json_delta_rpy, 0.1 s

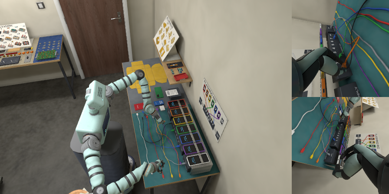R 531 -266 225, 56 -11 -82, 20 98 0, 11, tips 15 23 91, 14 56 92, 6 37 63. L 505 225 81, 45 32 -84, -58 82 0, 4, tips 11 -28 104, 13 -51 105, 5 -38 52. Base. Camera 523 -867 1635, -9 66 -75, 99 10 -3

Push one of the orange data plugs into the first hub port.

{"left": {"position": {"x": 6.5, "y": -8.8, "z": -0.4}, "rotation": {"roll": 0.0, "pitch": -0.2, "yaw": -3.5}, "grip": 0.00}}
